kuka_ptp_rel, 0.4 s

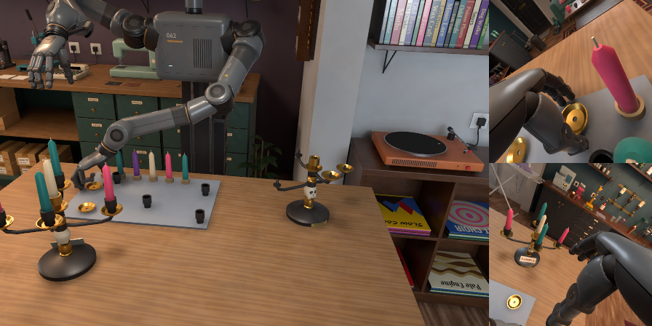R joints 47 118 -45 139 74 -41 66, 522 -299 1254, 15 13 -98, 99 -8 14, 96, tips 17 -13 122, 29 106 123, 6 107 125, -18 107 121. L joints 55 -3 -81 63 45 -38 14, 465 -274 884, 0 -2 -100, -34 94 -2, 63, tips 17 -7 123, 27 -86 125, 6 -86 125, -13 -40 66. Torso joints 795. Camera 1568 350 1557, -89 -8 -44, -11 99 3

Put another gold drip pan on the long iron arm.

R: PTP_REL {A1 -0.02, A2 -0.05, A3 -0.01, A4 -0.08, A5 0.03, A6 0.00, A7 -0.07}
L: PTP_REL {A1 0.04, A2 -0.07, A3 0.00, A4 -0.13, A5 0.10, A6 0.02, A7 -0.07}
L: GRIP(42.4)
L: SET_thumb({thumb_x -0.2, thumb_y -3.5, thumb_z -0.2})
L: SET_index({index_x 0.1, index_y 6.3, index_z 0.0})
L: SET_middle({middle_x 0.0, middle_y 6.8, middle_z 0.0})
